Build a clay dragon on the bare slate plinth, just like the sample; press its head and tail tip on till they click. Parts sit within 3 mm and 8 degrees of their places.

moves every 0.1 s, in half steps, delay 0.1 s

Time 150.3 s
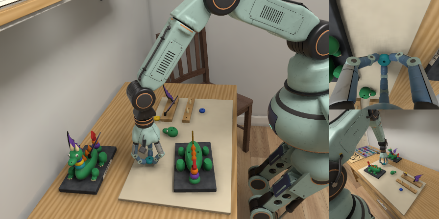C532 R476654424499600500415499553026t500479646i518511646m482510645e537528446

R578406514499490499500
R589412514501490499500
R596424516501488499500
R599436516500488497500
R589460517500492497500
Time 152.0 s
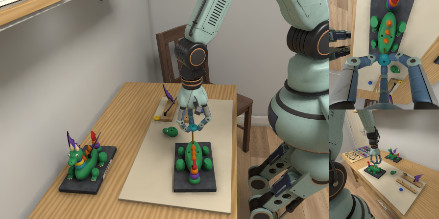C532 R513631431500600500408500540026t500479646i518511646m482510645e562500453

R497510503
R499510501
R500508500
R500508500
hold
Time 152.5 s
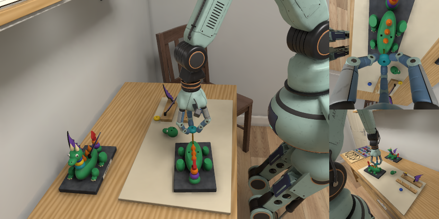C532 R513634431500600500408500540026t500479646i518511646m482510645e560501452

hold
hold
R500520500
R500538500
R500548500
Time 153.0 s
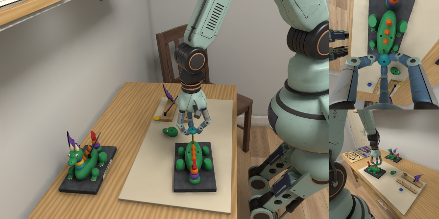C532 R513637431500600500408500540026t500479646i518511646m482510645e557504451

R500544500
R501536501499500501500
R501524501i485490492m514494493
R500512500
hold
